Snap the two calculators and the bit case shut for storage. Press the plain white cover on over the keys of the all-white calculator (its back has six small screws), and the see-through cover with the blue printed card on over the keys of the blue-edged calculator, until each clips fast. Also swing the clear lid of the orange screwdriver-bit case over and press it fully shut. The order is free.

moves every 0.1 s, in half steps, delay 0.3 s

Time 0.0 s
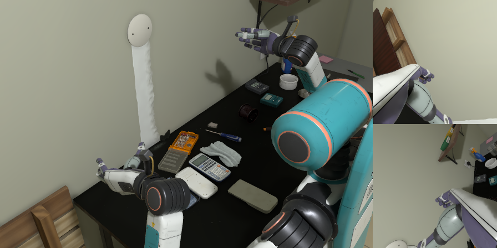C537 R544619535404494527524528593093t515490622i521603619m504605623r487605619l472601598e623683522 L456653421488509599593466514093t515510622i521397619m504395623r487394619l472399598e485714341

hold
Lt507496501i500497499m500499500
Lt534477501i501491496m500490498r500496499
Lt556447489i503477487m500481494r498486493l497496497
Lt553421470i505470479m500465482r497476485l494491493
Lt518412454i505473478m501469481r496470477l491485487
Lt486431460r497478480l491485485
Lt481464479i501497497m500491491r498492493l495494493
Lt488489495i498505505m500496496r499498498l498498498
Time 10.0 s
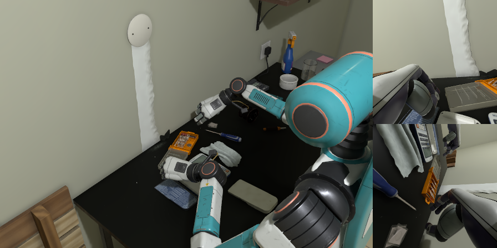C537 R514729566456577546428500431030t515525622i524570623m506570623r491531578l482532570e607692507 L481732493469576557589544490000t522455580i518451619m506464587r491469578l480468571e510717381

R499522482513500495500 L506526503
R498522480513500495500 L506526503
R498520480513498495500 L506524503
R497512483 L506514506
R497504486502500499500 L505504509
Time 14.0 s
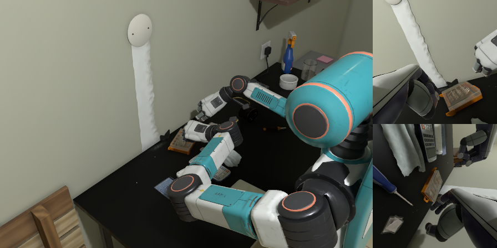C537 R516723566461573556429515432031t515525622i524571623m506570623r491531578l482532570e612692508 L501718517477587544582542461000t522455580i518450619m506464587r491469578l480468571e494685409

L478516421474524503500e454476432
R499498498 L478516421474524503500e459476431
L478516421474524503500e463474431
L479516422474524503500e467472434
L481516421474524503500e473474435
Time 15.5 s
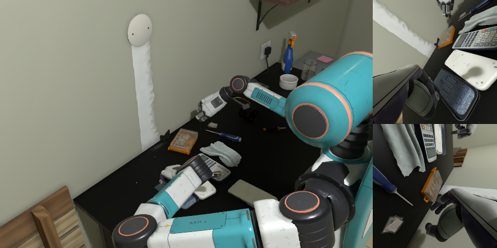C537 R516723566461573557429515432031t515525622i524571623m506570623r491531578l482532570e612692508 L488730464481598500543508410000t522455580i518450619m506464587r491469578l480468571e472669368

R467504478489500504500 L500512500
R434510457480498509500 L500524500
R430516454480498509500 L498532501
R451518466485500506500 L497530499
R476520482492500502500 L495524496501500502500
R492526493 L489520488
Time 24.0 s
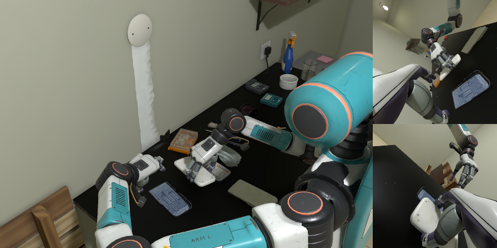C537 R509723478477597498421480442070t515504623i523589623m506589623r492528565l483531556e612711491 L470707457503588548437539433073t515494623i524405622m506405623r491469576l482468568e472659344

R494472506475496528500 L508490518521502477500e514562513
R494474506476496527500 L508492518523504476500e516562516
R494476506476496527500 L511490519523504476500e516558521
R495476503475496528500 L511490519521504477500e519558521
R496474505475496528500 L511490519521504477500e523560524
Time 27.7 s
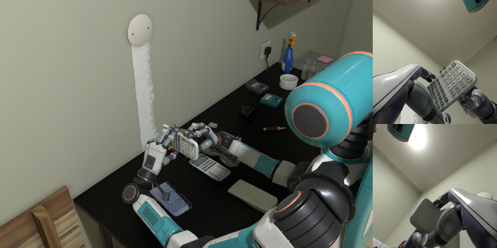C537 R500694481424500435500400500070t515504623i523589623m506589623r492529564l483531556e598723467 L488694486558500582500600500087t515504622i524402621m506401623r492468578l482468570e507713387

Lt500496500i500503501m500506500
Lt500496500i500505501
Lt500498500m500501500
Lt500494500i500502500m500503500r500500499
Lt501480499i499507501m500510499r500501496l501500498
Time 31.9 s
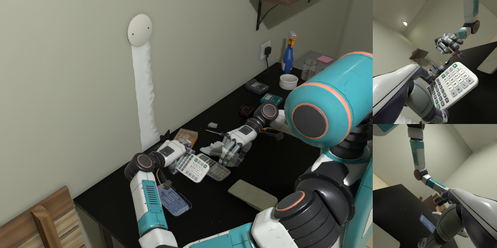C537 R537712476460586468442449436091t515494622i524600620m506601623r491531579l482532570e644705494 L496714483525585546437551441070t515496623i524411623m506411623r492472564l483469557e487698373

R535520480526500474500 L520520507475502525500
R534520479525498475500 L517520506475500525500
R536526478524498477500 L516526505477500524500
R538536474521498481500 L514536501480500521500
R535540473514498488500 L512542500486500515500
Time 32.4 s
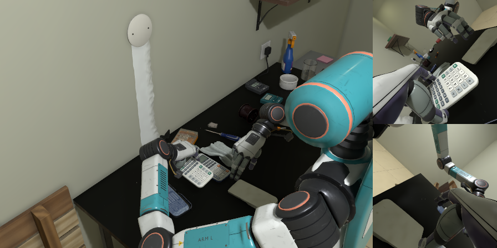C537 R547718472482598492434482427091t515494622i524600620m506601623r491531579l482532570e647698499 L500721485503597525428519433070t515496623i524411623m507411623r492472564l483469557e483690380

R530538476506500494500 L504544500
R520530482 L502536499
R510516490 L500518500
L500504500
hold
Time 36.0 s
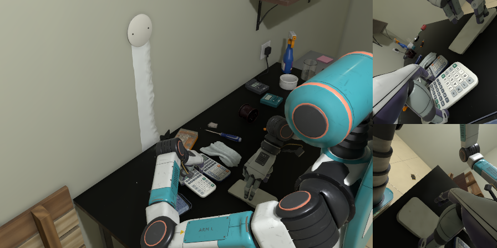C537 R557729466494600505434500425091t515494622i524600620m506601623r491531579l482532570e652697497 L502733485490599512427500432070t515496623i523410623m506411623r492472564l483469557e485691384

hold
hold
hold
hold
hold
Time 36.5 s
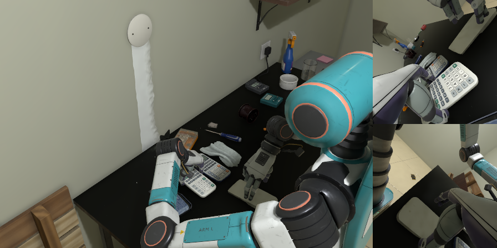C537 R557729466494600505434500425091t515494622i524600620m506601623r491531579l482532570e652697497 L502733485490599512427500432070t515496623i523410623m506411623r492472564l483469557e485691384

hold
Lt501464493i500517501
hold
L500498500
hold
hold
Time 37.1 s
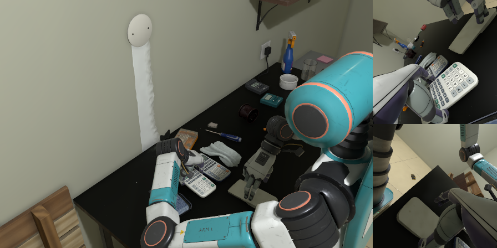C537 R557729466494600505434500425091t515494622i524600620m506601623r491531579l482532570e652697497 L502733485490599512427500432070t515496623i524410623m506411623r492472564l483469557e485691384

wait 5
R501520497 L500504500499500498500
R501540497499498498500 L500512500496500498500
R501536497 L502516499
R502522499 L502514499497500499500t503464493
R502518499 L500514500496500498500
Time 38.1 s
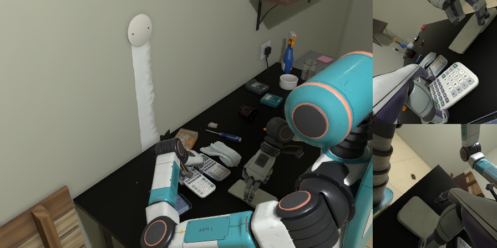C537 R557734466495600505434500425091t515494622i524600620m506601623r491531579l482532570e652698496 L502735485491599511427500432070t515496623i524410623m507411623r492472564l483469557e485691385

R500518500 L498514501496500498500
hold
R499502498
Rt500501500i500483503m500499500 Lt501472496i499513501m499515498
Rt500505500i500480503m500496500 Lt500490500i500504501m500505500r500500499
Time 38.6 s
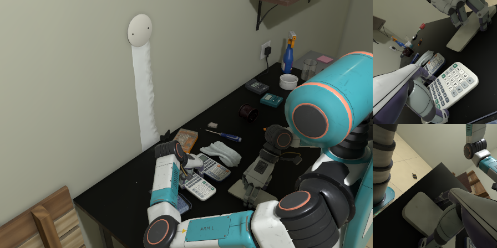C537 R558739465495600504434500425091t515494622i524600620m506601623r491531579l482532570e653700494 L502739485492599508427500432070t515496623i524410623m507411623r492472564l483469557e487692386

R503498501 L503498501t500501500i500499500m500499500r500500501
Rt499500500i500496501m500496500 Lr499500500
Rm500496500 Li500499500m500499500r500500499
Rm500496500 Lt500499500i500499500m500499500r500500499
Ri499500500m500496500 Lt500502500i500497499m500497500
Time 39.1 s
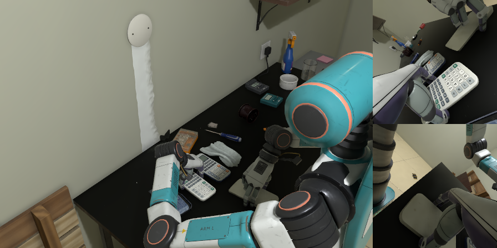C537 R557739466495600504434500425082t515495622i524587623m506597623r491531579l482532570e653699494 L502738485492599508427500432075t515499623i524409623m507409623r492472565l483469557e487692386

Ri500501500m500495500 Lt500506499i500493498m500494500r500500503l500500503
Rt501500500m500495500 L499500498t500508499i500492498m500493500r499499506l500500505
Rm500495500 Lt500504500i499495499l499499510
Ri500501500m500495500 Lt500501500i499499500r499498509l499499506
Rm500495500
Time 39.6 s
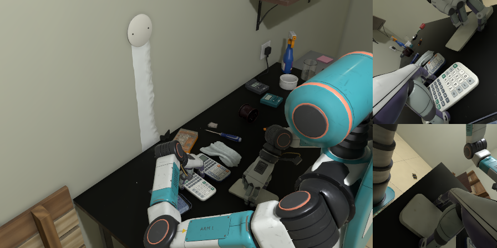C537 R558739466495600504434500425080t514494622i524588623m506590623r491531579l482532570e653699494 L502738485492599508427500432086t515504622i525403621m507404623r492471568l483469559e487692386

Rm500499500 Lt500499500r500498504l500499502
Rt500514501i499495500m500495499r500500498l500500499 Lt500499500r500499503l500499505
Rt500528501i499488501m500489498r500499496l501499496
Rt501537499i499483501m500482497
Rr500499496l502499496
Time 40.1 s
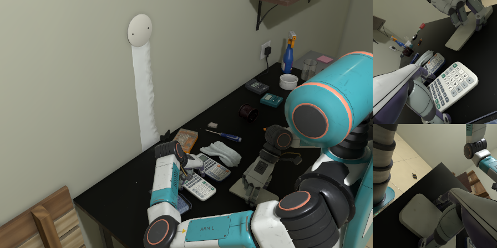C537 R558739465495600504434500425078t516495622i524588623m506587623r491531578l482532570e653699494 L502738485492599508427500432088t515504622i524401621m507401623r492469576l482468567e487692386

Rt501535497i499483500m500480496r500499496l501500496
R499498498t501536497r500499496l501500496 L500496500
R500488500r500499496l501499496 L500486500
R500476500m499482497r500499496l501500496 L500472500
R500462500 L499458498
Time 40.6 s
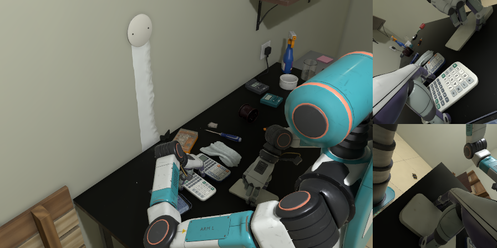C537 R557738465495600504434500425074t515497623i524586623m507586623r492530572l483531563e653699494 L502738485492599508427500432087t515504622i524401621m507401623r492469578l482468570e487692386

R494454501501502502500t502536497r500499496l500500497 L496450493501498502500
R476458502r500499496l500500497 L481450479502498503500
R455466505504504502500 L467454461506498506500
R431474507505508504500r500500496e425534501 L453460446508496507500
R414482510505508504500e408538497 L446464436509494508500e475480422
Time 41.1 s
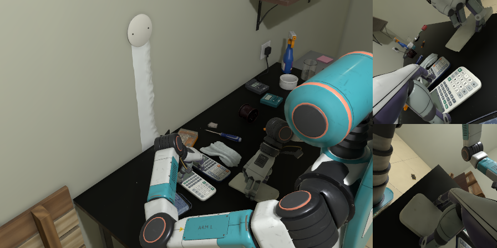C537 R555729466494600505434500425074t515497623i524586623m506586623r492528568l484531558e650698497 L500728483490599509427499431087t515504622i524401621m507401623r492469578l482468570e483688384

R404488513506508506500 L441466437510494510500e478478421
R407490514506510506500 L441466437510496510500e483478422
R436502509505508504500 L443468436510496510500
R465514504 L444468437509496508500
R488512500502502503500 L455474449507496508500
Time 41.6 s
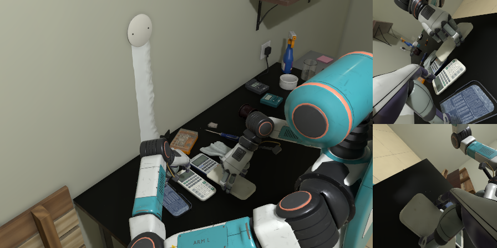C537 R532725469491599510428500431074t515497623i524586623m506586623r492528565l483531556e626706497 L485717467481597517431500428087t515504622i524401621m507401623r492469578l482468570e477683364

R499504498 L470480464506496506500
R502500499 L484490479
L491496492
R499500498
hold
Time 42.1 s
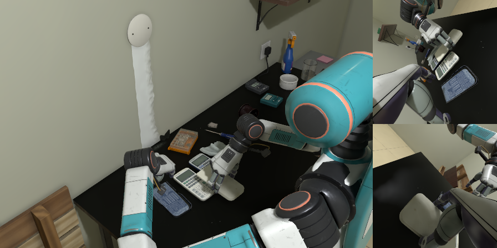C537 R528727470489599512427500432074t515497623i524586623m506586623r492528565l483531556e623707495 L475711456475594523433500426087t515504622i524401621m507401623r492469578l482468570e476679350

L501500497
hold
L503500501
hold
hold
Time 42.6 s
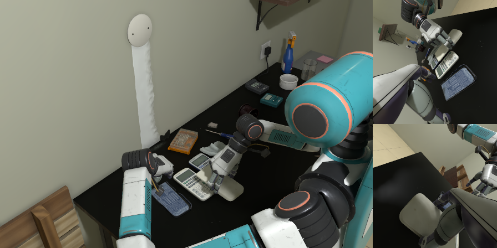C537 R528727469489599512427500432074t515497623i524586623m506586623r492528565l483531556e623707495 L474711455475594523433500425087t515504622i524401621m507401623r492469578l482468570e476679349

R502498499 L500498500
hold
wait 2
R468500516495500503500
R435502535492500507500
R420502541492500509500
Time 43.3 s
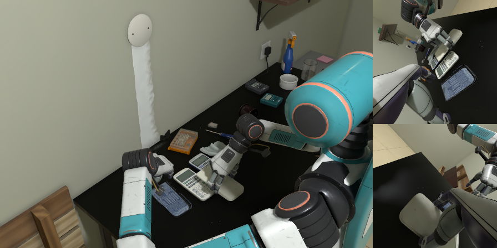C537 R528727469489599512427500432074t515497623i524586623m506586623r492528565l483531556e623707495 L474711455475594523433500425087t515504622i524401621m507401623r492469578l482468570e476679350

R425504538492502509500
R446514526493502508500
R469524515495500507500
R492524509489500513500
R505516509485500518500
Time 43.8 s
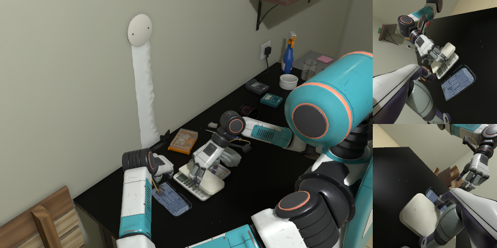C537 R509730478482598503427489433074t515497623i524586623m506586623r492528565l483531556e611708495 L474711456475594523433500425087t515504622i524401621m507401623r492469578l482468570e476679350

R507512505489500513500
R501512502
R498510501
R497506502
R495502498
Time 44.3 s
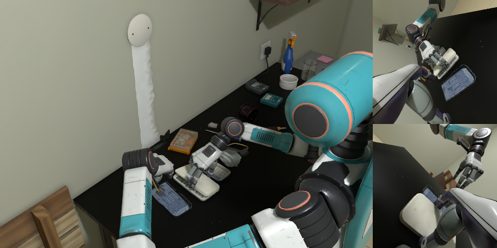C537 R508734480473596495428477434074t515497623i524586623m506586623r492528565l483531556e615711492 L474711456475594523433500425087t515504622i524401621m507401623r492469578l482468570e476679350

R493500495
R493500492
R494500494502500496500
R494502494508500491500
R494506494514502485500
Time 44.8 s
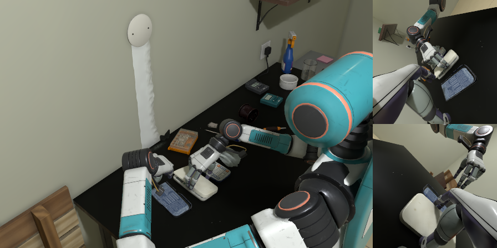C537 R507735479473596495428477434074t515497623i524586623m506586623r492528565l483531556e613711491 L474711455475594523433500425087t515504622i524401621m507401623r492469578l482468570e476679350

R497506495514502485500
R498508497514500485500
R498510497513500486500
R498510497512500489500
R499506498
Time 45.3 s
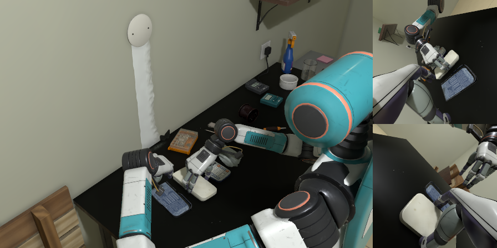C537 R506737478485599506426493433074t515497623i524586623m506586623r492528565l483531556e608709493 L474711455475594523433500425087t515504622i524401621m507401623r492469578l482468570e476679350

hold
R502504499499500498500
Rt501535497r500501498
R502504499
R500506500
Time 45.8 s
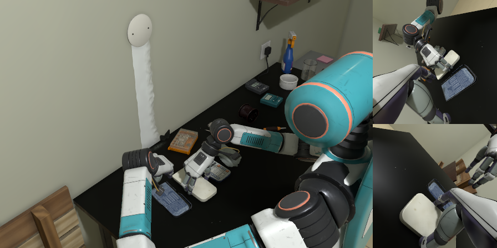C537 R506737478491599512426501433074t515497623i524586623m506586623r492528565l483531556e605708493 L474711456475594523433500425087t515504622i524401621m507401623r492469578l482468570e476679350

R500510500 L500500500
R501514502 L500500500
R501518502
R501520502
R501522502 L498500501
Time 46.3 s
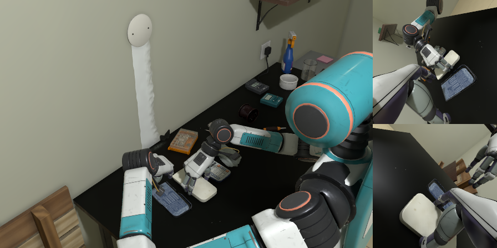C537 R506738478491599512426501433074t515497623i524586623m506586623r492529564l483531556e605708493 L474711455475594523433500425087t515504622i524401621m507401623r492469578l482468570e477679350

R503524501 L497500499
hold
R501524502
R501526502
hold
R503516501 L499500503
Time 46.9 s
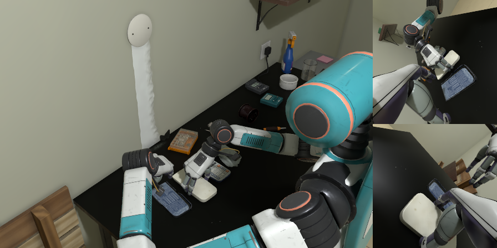C537 R506738478490599512426501433074t515497623i524586623m506586623r492529564l483531556e605708493 L474711455475594523433500425087t515504622i524401621m507401623r492469578l482468570e476679350

R503506501
R501496502
R501488502
R501480502
R500478500
R500484500
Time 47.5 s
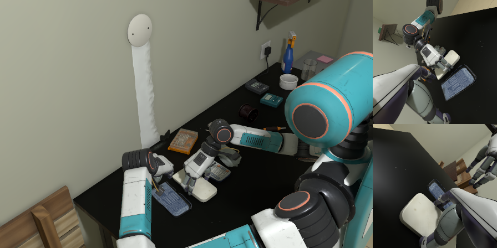C537 R506737478491599512426501433074t515497623i524586623m506586623r492529564l483531556e605708493 L474711455475594523433500425087t515504622i524401621m507401623r492469578l482468570e476679350

hold
R502494499
hold
R500498500
hold
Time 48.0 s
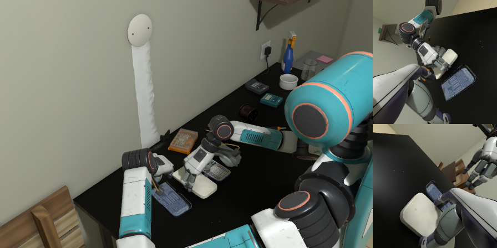C537 R506734478491599511426501433074t515497623i524586623m506586623r492529564l483531556e604707494 L474711455475594523433500425087t515504622i524401621m507401623r492469578l482468570e476679350

hold
hold
R502486499 L503498501504502495500t500502500i500498500m500498500
R502474499 L505494502510502490500
R500464500498500504500 L507490501516502484500
R498458501495500507500 L508488502519502480500
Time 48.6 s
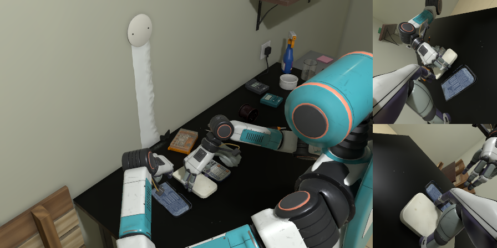C537 R506734478491599511426501433074t515497623i524586623m506586623r492529564l483531556e604706494 L474711456475594523433501426088t515504622i524401621m507401623r492469578l482468570e477680349

R497460502487498514500 L511488503521504477500
R496468505479498519500 L510486506520504475500
R495474507476498523500 L510488506521504477500
R495472507475500525500 L512488505521504477500
R496472505475500525500 L511490503521504477500
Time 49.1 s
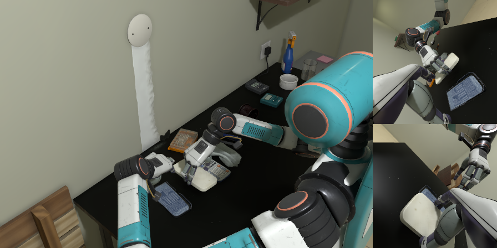C537 R505723478481598502427487433074t515497623i524586623m506586623r492529564l483531556e606706495 L477708457495591540434527430091t515506622i524400620m507399623r492469578l482468570e479684346

R494474506475498525500 L509488504521504477500
R492476507475498525500 L510490506521502477500e516528500
R494476506475498525500 L512490505521502477500e517528502
R495474503475498525500 L512490505521504477500e520532507
R493474504475500525500 L512488505523504476500e522536511
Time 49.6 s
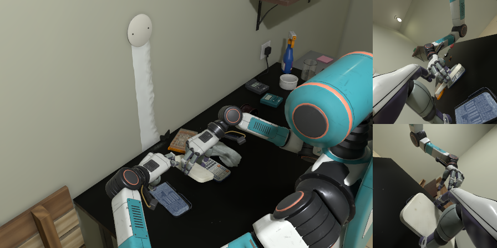C537 R502716479459589479435455439074t515497623i524586623m506586623r492529564l483531556e610710492 L481705459516580558441554441091t515506622i524400620m507399623r492469578l482468570e484691345

R494476506474500524500 L510490506523504476500
R494476506474498524500 L510490506521504477500
R494476506475498525500 L512490505521504477500
R493478504475500525500 L512492505520504475500
R492478502475500525500 L513492507520504475500
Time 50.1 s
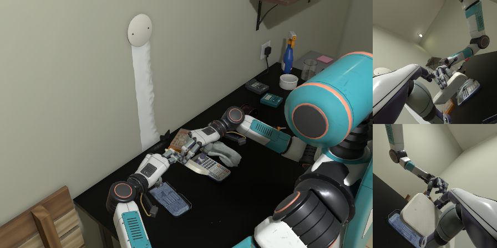C537 R500708480441569459449428452074t515497623i524586623m506586623r492529564l483531556e610716485 L484701461534561571454577456091t515506622i524400620m507399623r492469578l482468570e490701347

R491476505475498525500 L513490507521504477500
R493476504475498525500 L513492507521504477500
R492476502475498525500e475508473 L513492507521504477500
R492478502475498525500e478504482 L513492507521502477500e544538537
R490478503474498524500e481500488 L513490507521502477500e552542544
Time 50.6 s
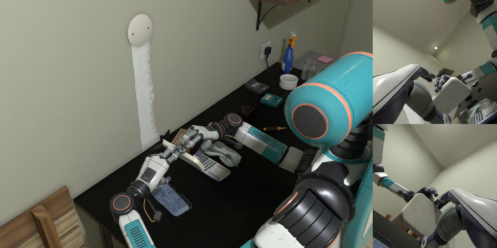C537 R497701481427542445470409471074t515497623i524586623m506586623r492529564l483531556e604720476 L488698463548536580472593475091t515506622i524400620m507399623r492469578l482468570e498710354

R490478503474500524500e480502488 L514492508521504477500e553538548
R492476502477500524500e473502481 L513492507519504478500e550532548
R494482501481498520500e472502479 L510492506517504481500e541524541
R496486500486498515500e477500483 L509494504511502487500e531516531
R496492500 L506498503505502493500e521510520
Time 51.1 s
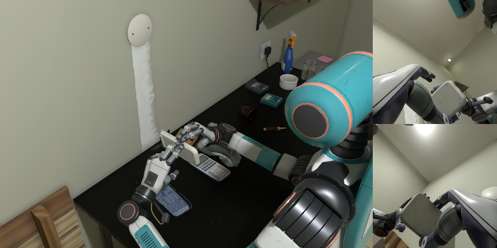C537 R495695482422513439490401491074t515497623i524586623m506586623r492529564l483531556e598721471 L491695465555511583491599493091t515506622i524400620m507399623r492469578l482468570e511720365

R499496498497500502500 L503498501
hold
hold
R500498500
hold
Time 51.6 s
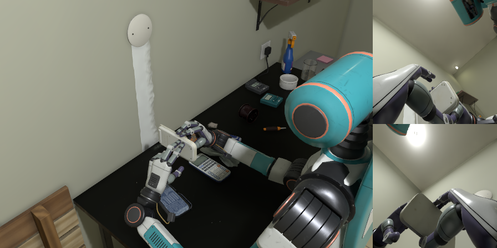C537 R494692482422500437499400501074t515497623i524586623m506586623r492529564l483531556e595721469 L493694466557500582500600500091t515506622i524400620m507399623r492469578l482468570e516723369

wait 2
L516500516504498500500
L530500533506498499500
L530500533
L521498520
hold
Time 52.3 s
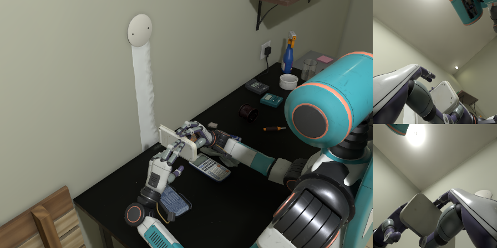C537 R494692482422501437499400501074t515497623i524586623m506586623r492529564l483531556e594721469 L496694469557498582500600502091t515506622i524400620m507399623r492469578l482468570e518723372

hold
L500500500
Lt500497500i500503501m500503500
Lt500496500i500505501m500505500
Lt500495500
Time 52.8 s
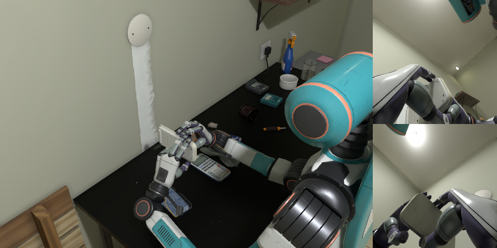C537 R494692482422501437499400501074t515497623i524586623m506586623r492529564l483531556e594721469 L498694472557498582500600502091t515506622i524400620m507399623r492469578l482468570e519724374

Lt500496500i500503501m500505500
Lt500495500i500502501m500505500
Lt500495500i500505501m500505500
Lt500496500i500503501m499500500
Lt500498500i500499500m500499500
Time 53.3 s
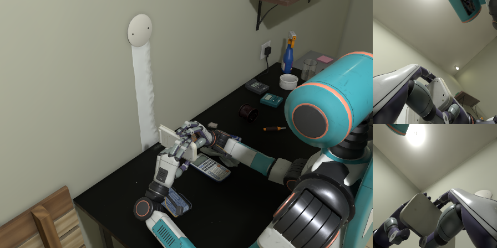C537 R494692482422501437499400501074t515497623i524586623m506586623r492529564l483531556e594721469 L498694472557498582500600502080t515500622i524405622m507406623r492469578l482468570e519724374

Lt500489500i500504501m500507500r500500498l501500499
Lt501476499i499512502m500514500r500501496l501501497
Lt502466496i499519502m499520498l502501496
Li499517502r500501496l502501496
Lt502465494i499518501m499520497r500501496l502500496
Lr500501496l501501496
Rt500519501i499492501m500491499r500500499 Lr500501496l501501496
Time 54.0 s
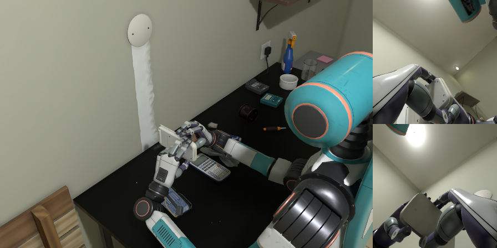C537 R494692482422501437499400501074t515497623i524586623m506586623r492529564l483531556e594721469 L498694472557498582500600502073t515496622i524407622m506408623r492470575l483469566e519724374

Rt500499500i500499500m500499500r500500499 Lr500501496l500501496
Ri500501500m500501500r499500500
Rr499500500 Lm500519498r500501496l500500497
Rt500501500i500501500m500501500r500500499 Lr500501496
Rt500500501i500501500m500502500r500500499
Rt500497500i500506499m500505500r501500500l500500501 Lr500500496l500499499
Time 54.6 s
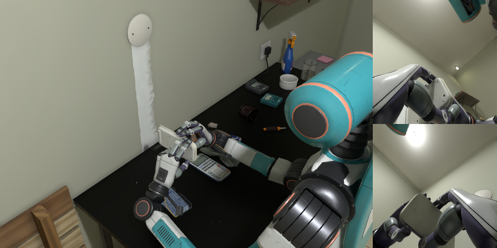C537 R494692482422501437499400501078t515495622i524588623m506588623r492529565l483531556e594721469 L498694472557498582500600502073t515496622i524408622m506409623r492472568l483470558e519724374

Rt500496500i500510498m500510500r500500503l500500502
Ri500511498m500512500r499502509l499500507
Rl499500511
R516500516r499502509l499501507 L493498492
R544500549r500501503l500501504 L480498477
R564500572r500501503l500501502 L480502472494500506500
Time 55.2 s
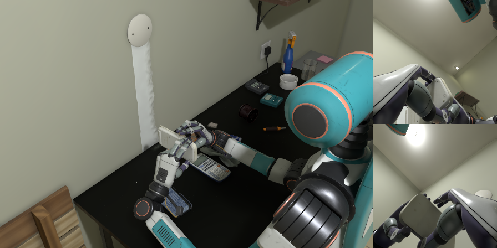C537 R494692482422501437499400501093t515490622i524599621m506600623r492530572l482531562e594721469 L498694472557498582500600502073t516496623i524408622m506409623r492472565l483469556e519724374

R569498578t500501500l500501505e539490540 L496510484486500515500
R554498559t500502500r500500502e530490533 L507514496478500522500
R527498528t500503500 L512516500475502525500
Rt500503500 L513516502475502525500
L515516503475502525500t500465494r500499498
